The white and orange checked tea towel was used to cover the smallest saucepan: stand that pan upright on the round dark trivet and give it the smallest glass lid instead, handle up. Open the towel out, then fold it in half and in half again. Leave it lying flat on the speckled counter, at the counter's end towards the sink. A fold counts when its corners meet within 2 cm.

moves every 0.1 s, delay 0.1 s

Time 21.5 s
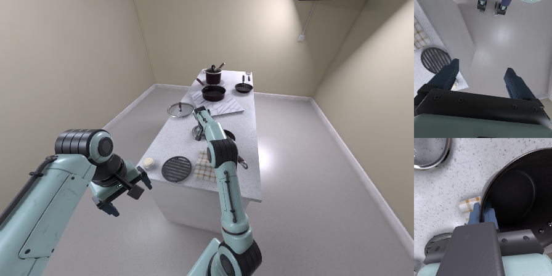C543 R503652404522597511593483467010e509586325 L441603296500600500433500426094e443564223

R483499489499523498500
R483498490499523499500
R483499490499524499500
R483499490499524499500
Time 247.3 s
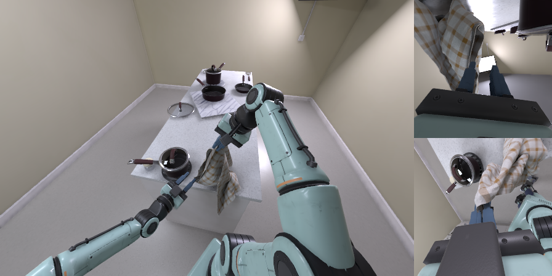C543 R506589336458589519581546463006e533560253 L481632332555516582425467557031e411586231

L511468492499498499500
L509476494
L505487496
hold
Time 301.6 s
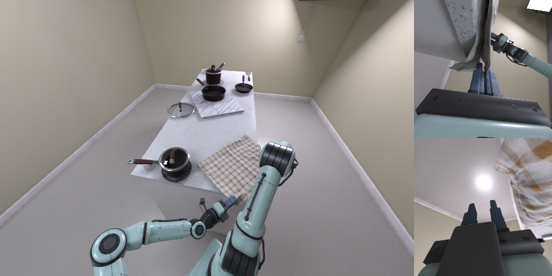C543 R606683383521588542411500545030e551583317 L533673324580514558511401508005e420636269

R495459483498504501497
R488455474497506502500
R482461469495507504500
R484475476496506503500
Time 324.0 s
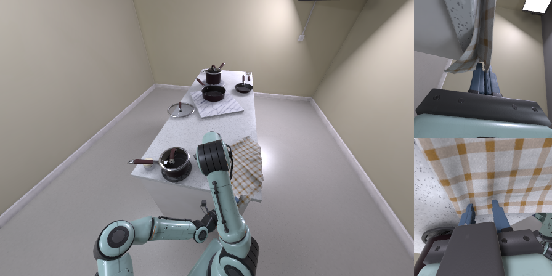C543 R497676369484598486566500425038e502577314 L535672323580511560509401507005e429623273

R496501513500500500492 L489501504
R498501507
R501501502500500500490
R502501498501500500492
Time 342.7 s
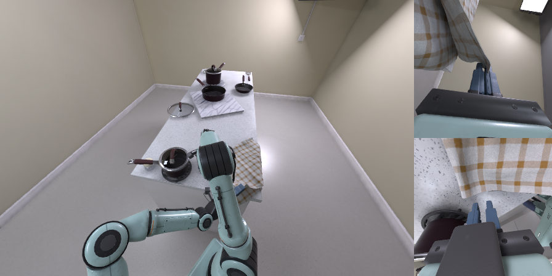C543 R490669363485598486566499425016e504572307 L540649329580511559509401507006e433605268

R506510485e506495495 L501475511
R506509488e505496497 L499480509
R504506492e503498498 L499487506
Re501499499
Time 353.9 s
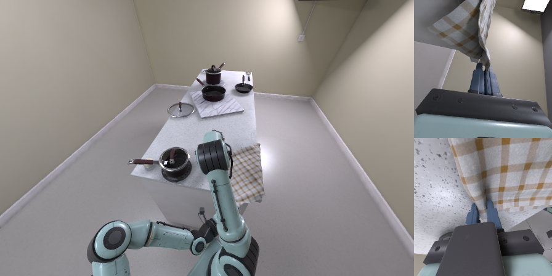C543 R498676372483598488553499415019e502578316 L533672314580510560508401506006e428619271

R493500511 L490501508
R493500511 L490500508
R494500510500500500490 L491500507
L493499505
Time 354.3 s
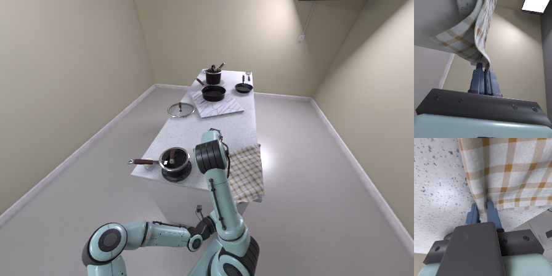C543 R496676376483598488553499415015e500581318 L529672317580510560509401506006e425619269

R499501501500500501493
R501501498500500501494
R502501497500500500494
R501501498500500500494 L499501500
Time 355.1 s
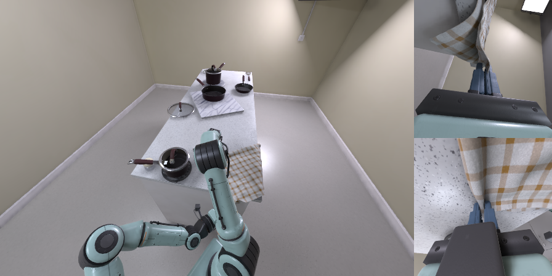C543 R496676376482598488553499415011e500581318 L528672318580510560509401506006e424619269

hold
hold
hold
L500495503499500501500
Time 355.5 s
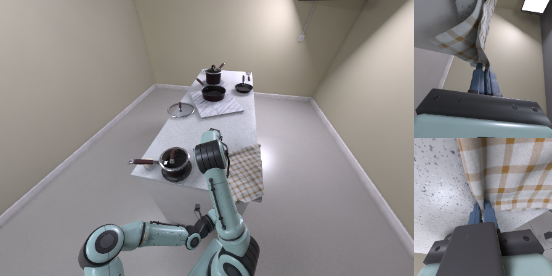C543 R496676376482598488553499415011e500581318 L528672318580510560509401506006e424619269

L498490507498500502500
L496480513497501505500
L494475520495501507500
L492475527494502509500
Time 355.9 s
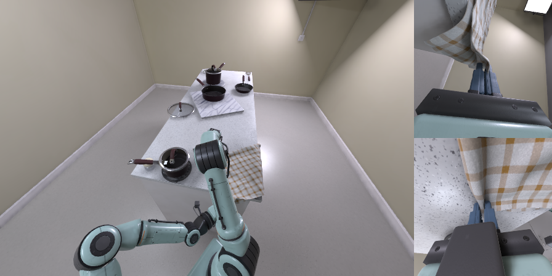C543 R496676376482598488553499415011e500581318 L527668320579514559512401508006e424615268

L489482532493502510500
L486491536493502510500
L484499536493502510500
R500500500 L483509532494502508500
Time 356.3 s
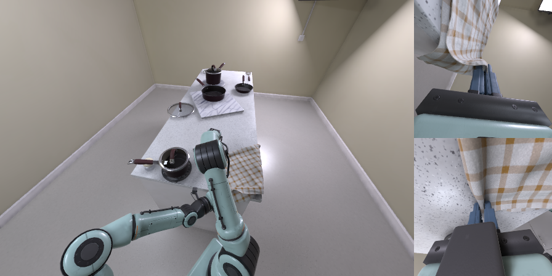C543 R496676376482598488553499415011e500581318 L523662331578528555523404516005e424607264

L484516526495502507500
L486522515497501505500
L489524505498500503500
L493523499
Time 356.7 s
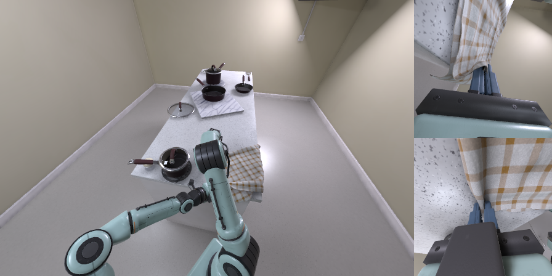C543 R496676376482598488553499415011e500581318 L518668339577537552531407521005e420616265

L495520498
L497515498
L498512499
L499507499
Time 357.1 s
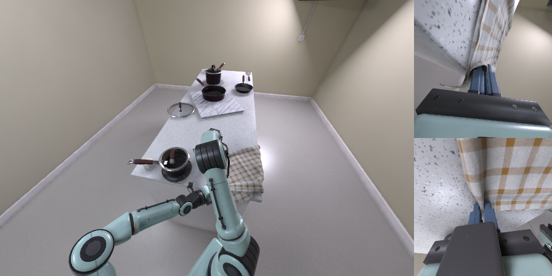C543 R496676376482598488553499415011e500581318 L517674339577537552531407521005e419619266

hold
hold
hold
hold
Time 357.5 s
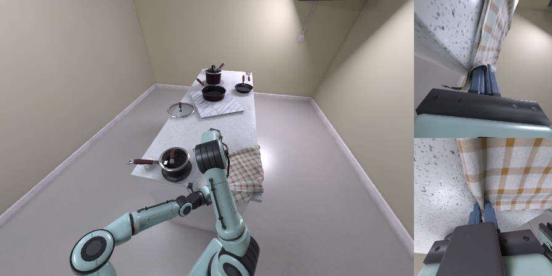C543 R496676376482598488553499415011e500581318 L516674339577537552530407520005e419620266

hold
hold
hold
hold
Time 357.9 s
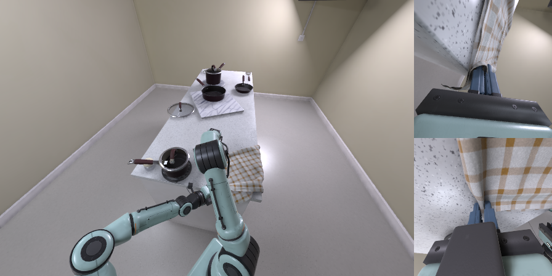C543 R496676376482598488553499415011e500581319 L516674339577536552530407520005e419620266

hold
hold
L502500497
L504495494
L508489490500501501500
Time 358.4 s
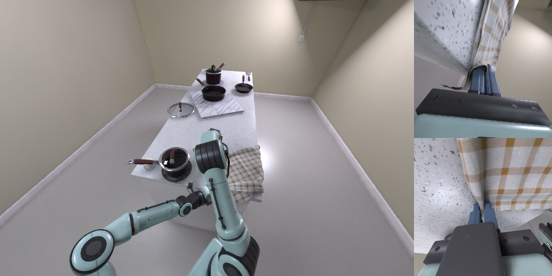C543 R496676376482598488553499415011e500581318 L517674339577537552531407521005e419618266

L513485485502502501500e510477498
L519489481505503501500
L525495476507504501500
L528500474509505501500
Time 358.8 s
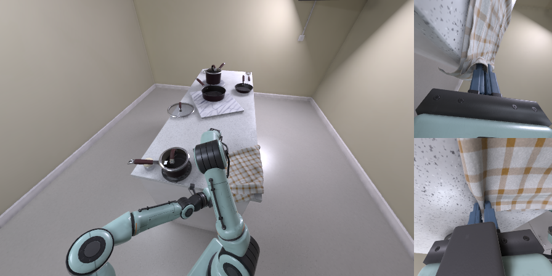C543 R496676376482598488553499415011e500581318 L521670333578536552532407517005e424610266

L529502473509505502500
L528502475509505502500
L526502479509505503500
L522503490510505506500
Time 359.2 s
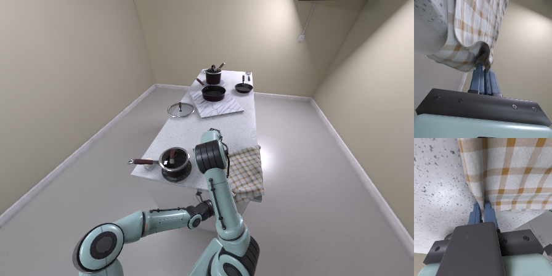C543 R496676376482598488553499415011e500581318 L531670324580532551535406505005e433604268

L519504500510505510500
L515505509510505512500
L513504513509505512500
L506503516506504509500
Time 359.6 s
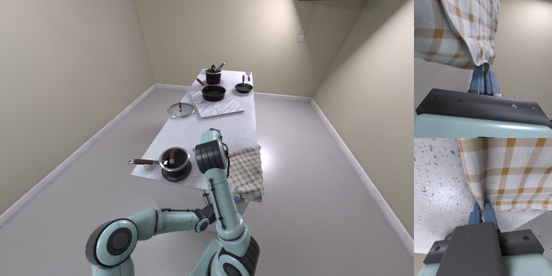C543 R496676376482598488553499415011e500581318 L537672324579535550544411492005e442601269

L499502518504502505500
L492501519
L490501519
L489500519e482519503
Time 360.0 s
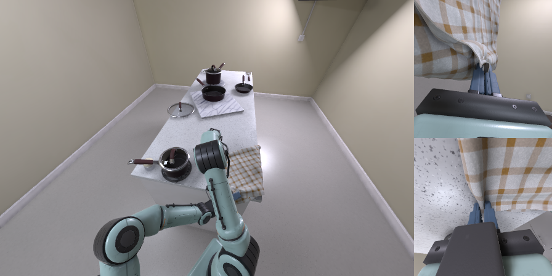C543 R496676376482598488553499415011e500581318 L537672330579537549549414487005e441603271

L491501517e483520503
L492504512e487517503
L495506506e494511502
L498505502e498506502
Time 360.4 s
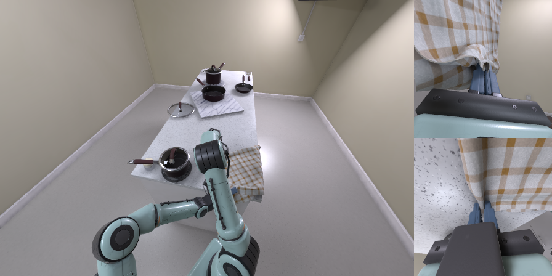C543 R496676376482598488553499415011e500581318 L534673335579537549549414487005e437609272

Le500502501
hold
hold
hold
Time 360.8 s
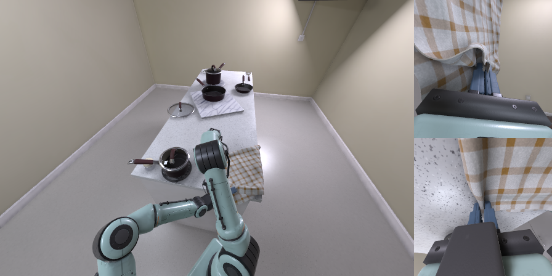C543 R496676376482598488553499415011e500581318 L534673336579537550549414486005e437610272

hold
hold
hold
hold
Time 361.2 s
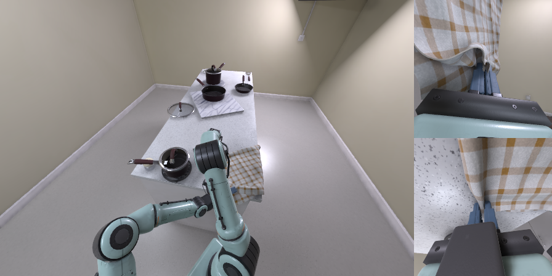C543 R496676376482598488553499415011e500581318 L534673336579537550549414486005e437610272

hold
hold
hold
hold
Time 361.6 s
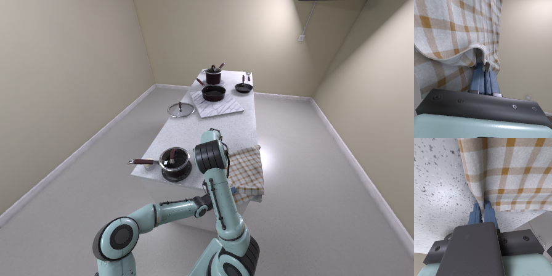C543 R496676376482598488553499415011e500581318 L534673336579537550549414486005e437610272

hold
hold
hold
hold
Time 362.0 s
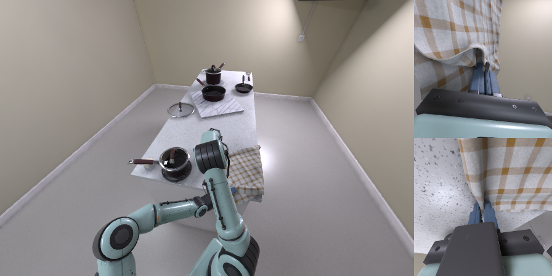C543 R496676376482598488553499415011e500581318 L534673336579537550549414486005e437610272

hold
hold
hold
hold
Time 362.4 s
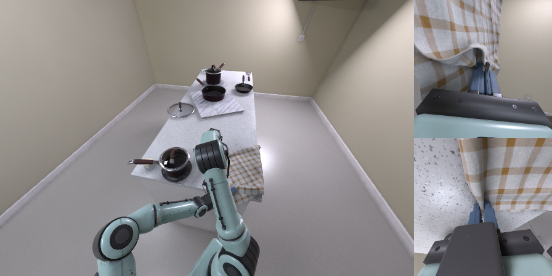C543 R496676376482598488553499415011e500581318 L534673336579537550549414486005e437610272

R500500501500500500509
R499499502500500500510
R499499503500500500504
R499499503
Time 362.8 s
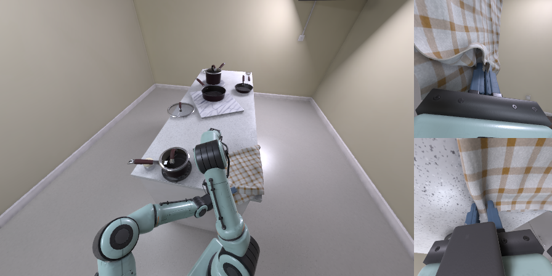C543 R496676377482598488553499415021e500581319 L534673336579537550549414486005e437610272

R499499502
hold
R498500503
R496500506
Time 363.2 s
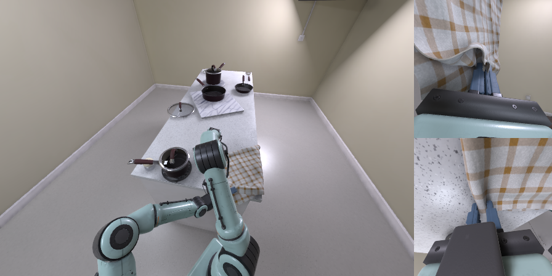C543 R496676377482598488553499415018e500582319 L534673336579537550549414486005e437610272

R495500509
R494500511
R494501510
R494500509
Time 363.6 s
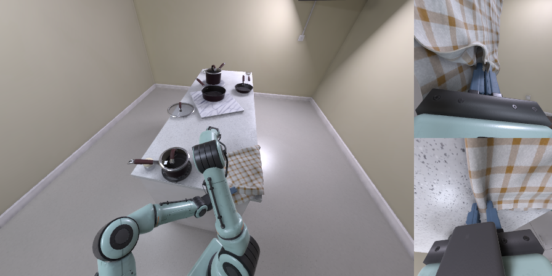C543 R494676380482598488553499415018e499584321 L534673336579537550549414486005e437610272

R496500506
hold
hold
hold
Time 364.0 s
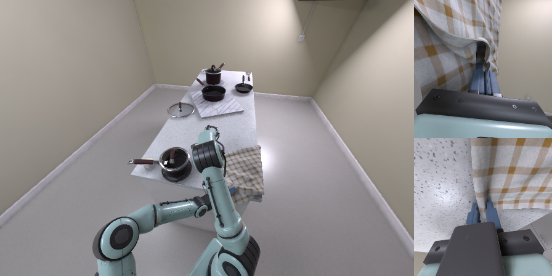C543 R493676382482598488553499415018e498585322 L534673336579537550549414486005e437610272

hold
hold
hold
hold
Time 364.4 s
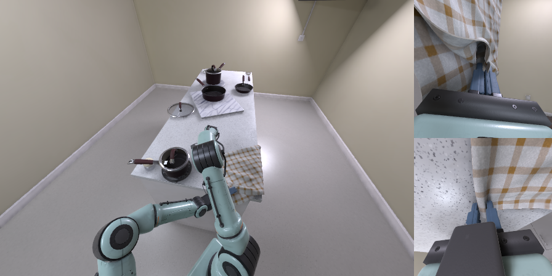C543 R493676382482598488553499415018e498585322 L534673336579537550549414486005e437610272

hold
hold
hold
R500502501
R500504501500500500491
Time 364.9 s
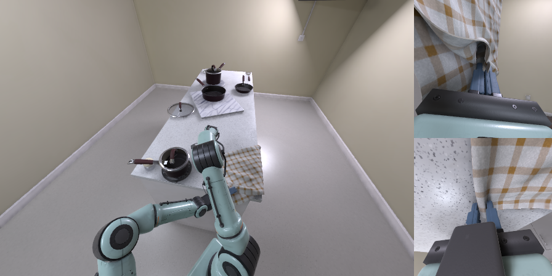C543 R493676382482598488553499415018e498585322 L534673336579537550549414486005e437610272

R500504500
R500502499500500500492
R501501499500500500495
R501502499500500500495
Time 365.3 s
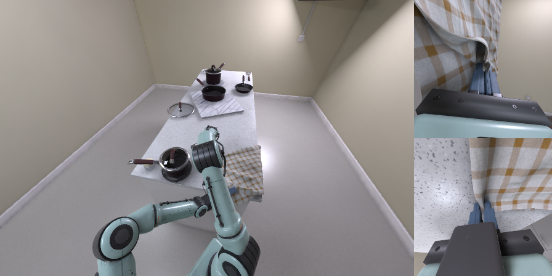C543 R493676382482598488553499415003e498585322 L534673336579537550549414486005e437610272

hold
hold
R500501500
hold
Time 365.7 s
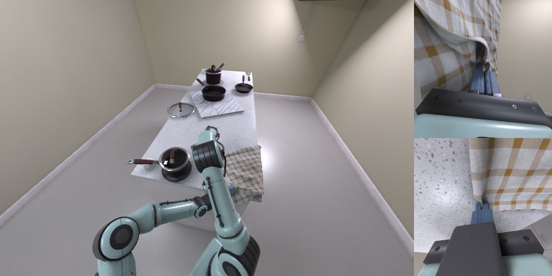C543 R493677382482598488553500415003e498585322 L534673336579537550549414486005e437610272

hold
hold
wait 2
L499497496
R500500500 L499491492
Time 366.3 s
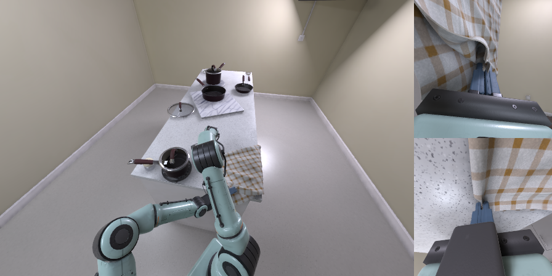C543 R493677382482598488553500415003e498585322 L534673336579537550549414486005e437609272

L497485486499500498500
R500499500 L496483483498500495500
R500499500 L492488479495499488500
L490494477493498483500
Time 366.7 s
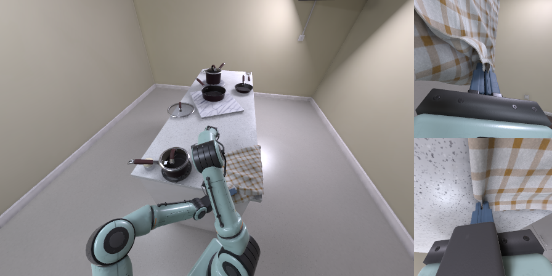C543 R493676381482598488553499415003e498585322 L533669331580535549546412488005e433606269

R500499500 L488500476491497479500
L487502476491497478500
L485507479493498479500
R500499500 L483512483495498480500
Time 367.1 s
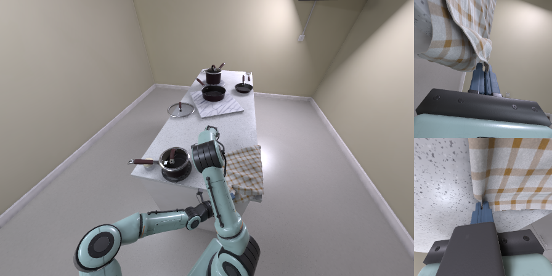C543 R493676381482598488553499415003e498585321 L528669323584521549525403499005e421618266

L484514487497499483500
L487513490499499487500
L492509494
L496505497500500497500
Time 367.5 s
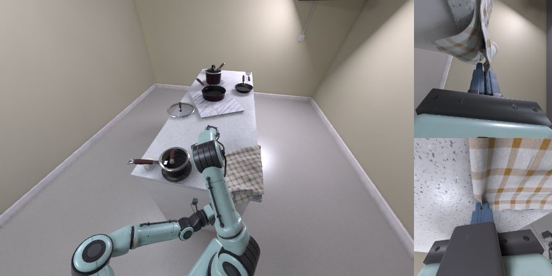C543 R493676381482598488553499415003e498585321 L523673319586507550506400502005e412634263

hold
hold
hold
hold
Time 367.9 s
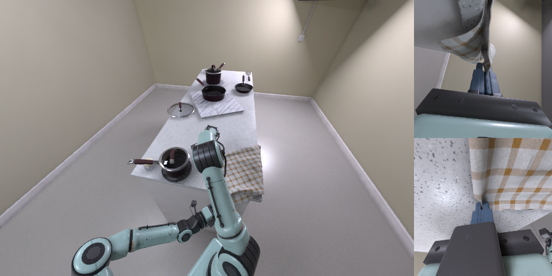C543 R493676381482598488553499415003e498585321 L523674318587505550505400502005e412635263

hold
hold
hold
hold
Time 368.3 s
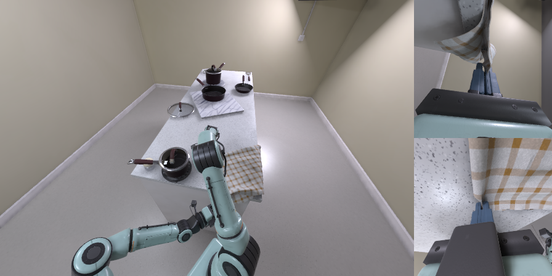C543 R493676381482598488553499415003e498585321 L523674318587506550505400502005e412635263

hold
hold
hold
L499495501498500499500
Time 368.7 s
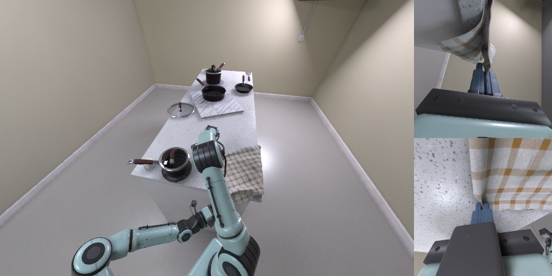C543 R493676381482598488553499415003e498585321 L523674318587506550505400502005e412634263

L499489502496500500500
L499479504494499500500
L499473505493499501500
L499468505491499500500
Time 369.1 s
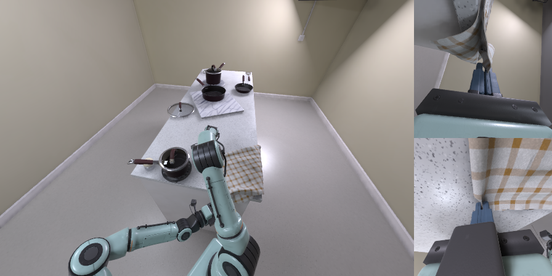C543 R493676381482598488553499415003e498585321 L522669319586508550505400507005e412628262

L499469505491500500500
L500472504492500500500
L500480503494500500500
L499492501497499499500
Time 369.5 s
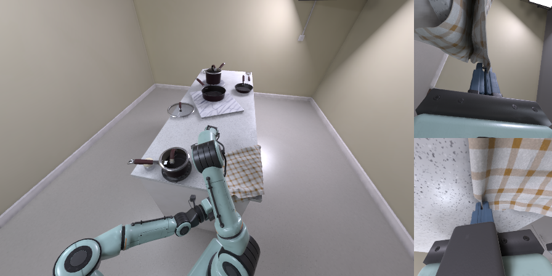C543 R493676381482598488553499415003e498585321 L522659321586513549505402517005e412619260

L498505499500500498500
L497516496502500496500
L497523495503500496500
L498525494503500495500
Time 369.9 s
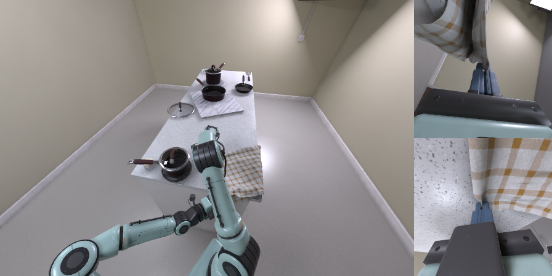C543 R493676381482598488553499415003e498585321 L522661320586511549503402517005e410625260

L499525494504500496500e494537500
L500525496506500497500
L501523498508500499500
L502519500509500500500
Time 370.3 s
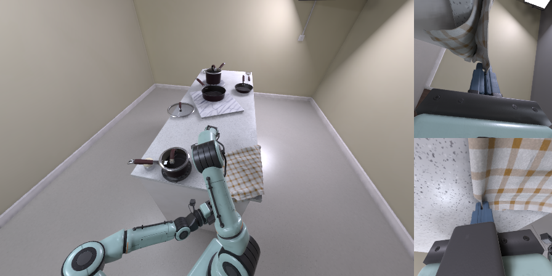C543 R493676381482598488553499415003e498585321 L521669319587504550498401512006e409637260

L502515501508500500500
L501509501505500500500
hold
hold
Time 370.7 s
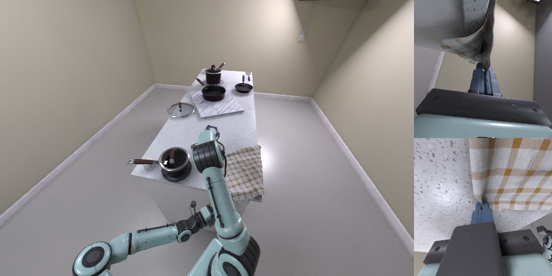C543 R493676381482598488553499415003e498585321 L522674319587500550498400503006e410642261

hold
L500501500500500500510
L499503500500500500517
L497505498
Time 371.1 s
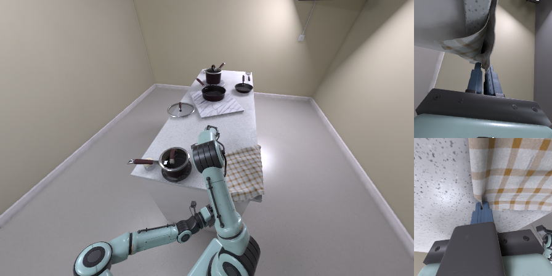C543 R493676381482598488553499415003e498585321 L522674319587500550498400503023e410642261

L493505496
L486504491
L479503488
L474505485502499500500
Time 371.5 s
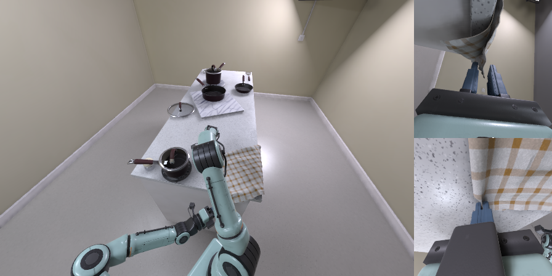C543 R493676381482598488553499415003e498585321 L518676316587500550498400503023e406642258

L475507485504498499505
L481512488509495498500
L489516493514493496505
L495520496518491495500e501550490
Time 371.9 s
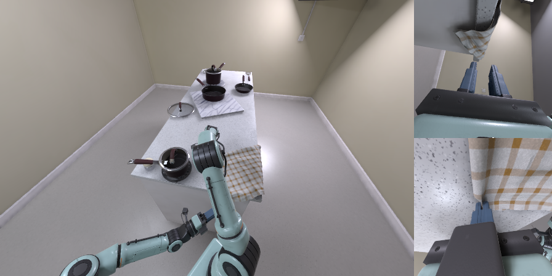C543 R493676381482598488553499415003e498585321 L511679312584494554496400494032e402647252

L497521497519491495505e506554491
L497521497519490495500
L497521498519490495504
L498520499519490494500
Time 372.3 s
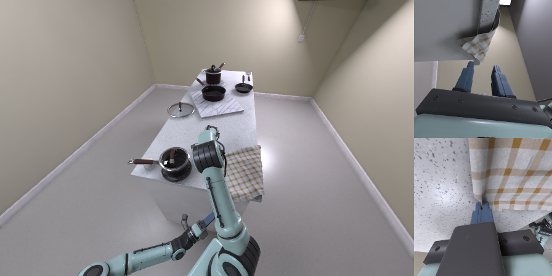C543 R493676382482598488553500415003e498585321 L510686312578478559493404474042e403661250

L500519501520491493504
L501517503520492492500
L503515506520493492504
L503514508519494491500e536531511
